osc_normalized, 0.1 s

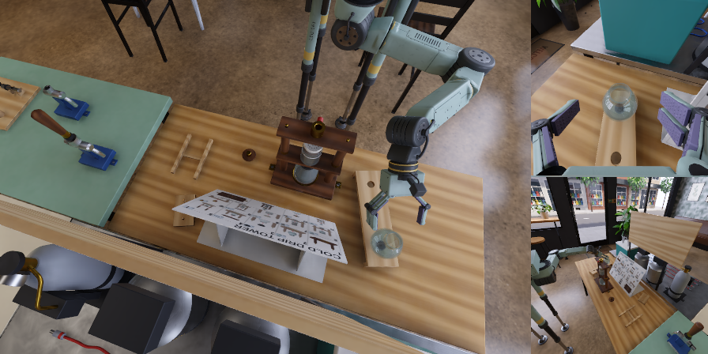R 791 250 169, 70 27 -66, 36 -93 0, 116. Base. Camera 1025 -12 843, -36 -15 -92, -31 95 -3

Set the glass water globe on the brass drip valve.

[0.025, 0.004, -0.062, 0.000, 0.000, 0.000, -0.93, 0.000, 0.000, 0.000]
